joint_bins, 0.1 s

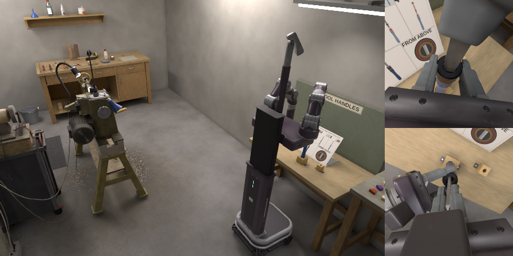R joints -34 38 30 81 2 24 -5, 441 69 368, 10 8 -99, 60 -80 -1, 10. L joints 3 38 81 60 127 55 1, 440 66 271, 54 -62 -57, -76 -65 0, 38. Torso joints 928. Base. Camera -1439 -1228 1524, 42 76 -49, 88 -48 0

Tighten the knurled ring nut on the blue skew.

130 128 129 126 137 131 80 0 128 128 128 128 128 128 128 1 128 128 128 128
